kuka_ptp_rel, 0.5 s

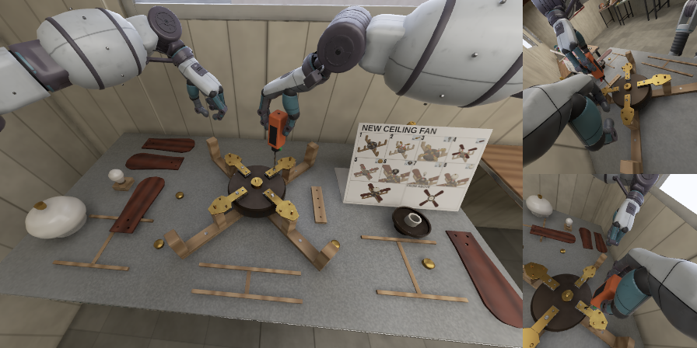R joints 126 38 -93 110 88 -53 15, 684 42 306, 0 1 -100, 51 86 1, 36, tips 22 29 153, 34 85 155, 9 85 154. L joints 118 53 -86 83 125 -83 -75, 743 269 276, 0 -1 -100, 25 97 -1, 6, tips 24 -39 133, 26 -78 136, 9 -54 93. Torso joints 428. Base. Camera 217 13 619, 66 11 -75, 16 -99 0

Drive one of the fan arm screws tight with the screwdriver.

R: PTP_REL {A1 -0.06, A2 0.02, A3 -0.83, A4 -0.04, A5 -0.34, A6 0.82, A7 -0.02}
R: GRIP(21.2)
R: SET_thumb({thumb_x 1.1, thumb_y 2.9, thumb_z -1.2})
R: SET_index({index_x -0.5, index_y -1.1, index_z -0.1})
R: SET_middle({middle_x -0.4, middle_y -1.0, middle_z -0.1})
L: PTP_REL {A1 0.12, A2 -0.18, A3 0.03, A4 -0.28, A5 0.02, A6 -0.15, A7 -0.02}
SET_torso({t1 -1.3})
